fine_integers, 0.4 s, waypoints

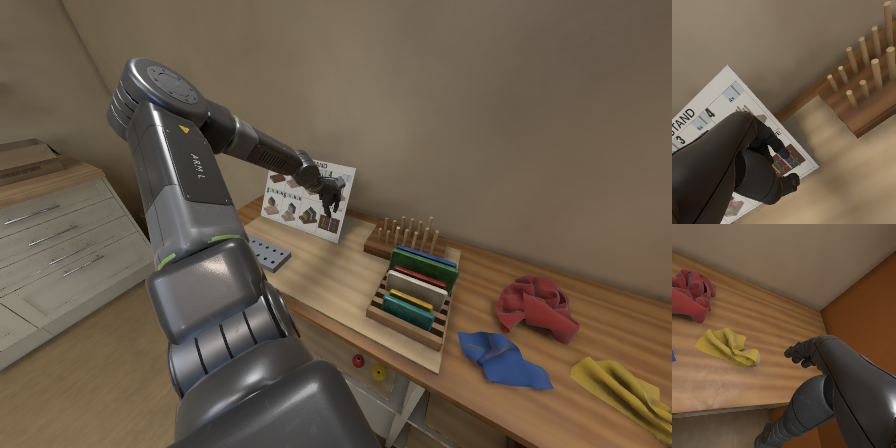R 502 -189 313, 0 0 -100, 100 0 0, 96, tips 15 -12 123, 21 106 124, 4 106 125, -13 107 122, -28 104 102. L 347 632 196, 3 1 -100, -88 -47 -3, 10, tips 15 -29 125, 15 -65 125, 7 -43 74, -10 -40 66, -22 -39 60. Base. Head 60 36. Camera 45 77 611, 40 70 -59, 86 -51 -2
50222,-18920,31264,-22195,-22200,31,9600,1495,-1202,12307,2111,10564,12424,395,10632,12533,-1255,10667,12163,-2815,10435,10223,34748,63218,19573,-26710,16026,-255,1014,1506,-2877,12476,1508,-6457,12544,659,-4326,7401,-1020,-4032,6580,-2166,-3913,5967,0,0,0,10408,6251

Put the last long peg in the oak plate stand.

50180,-18924,31268,-22205,-22207,35,9600,1492,-1200,12307,2112,10562,12425,393,10631,12533,-1256,10666,12164,-2815,10434,10224,22915,73498,19544,-28645,11879,-182,1027,1493,-2826,12454,1496,-6430,12537,624,-4408,7353,-1031,-4024,6536,-2095,-3956,5909,-9,24,1,10406,6251
